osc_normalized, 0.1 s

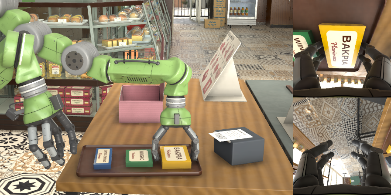R 509 -239 161, 35 0 -94, 0 100 1, 48, tips 18 -31 147, 18 32 146, -18 32 146, -18 -31 147. L 688 169 22, 4 -13 -99, 95 31 0, 98, tips 19 57 147, 18 -57 147, -18 -57 147, -18 56 147. Base. Camera 964 -1129 571, -26 93 -27, 96 27 0

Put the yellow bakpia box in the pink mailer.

[0.000, 0.000, 0.000, 0.000, 0.000, 0.000, 0.25, 0.000, 0.000, 0.000, 0.000, 0.000, 0.000, 0.000, 0.000, 0.000, 0.000, 0.000, 0.000, 0.000, 0.000, 0.000, 0.000, 0.000, 0.000, -0.42, 0.000, -0.006, 0.000, 0.000, 0.006, 0.000, 0.000, 0.009, 0.000, 0.000, -0.009, 0.000, 0.000, 0.000, 0.000]
